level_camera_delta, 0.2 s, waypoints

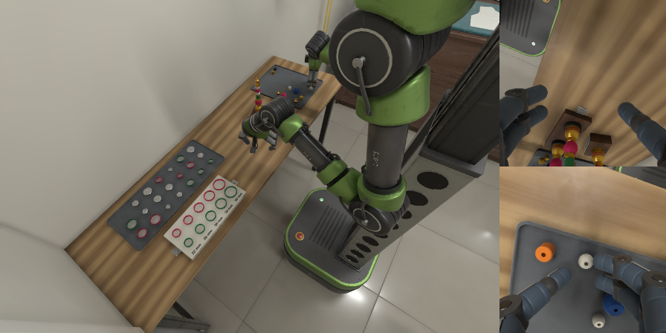R 235 763 990, -1 100 1, -24 0 -97, 22, tips 0 -20 146, 12 19 147, -12 19 147. L -20 693 574, 6 96 27, -97 0 24, 71, tips 0 45 145, 12 -43 146, -12 -43 147. Base. Camera 1629, -7 82 56, 100 8 0

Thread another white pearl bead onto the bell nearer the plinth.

R500516499500500500501t500500500m500500500 L500500500500500500501t500500500i500500500m500500500 B500500500
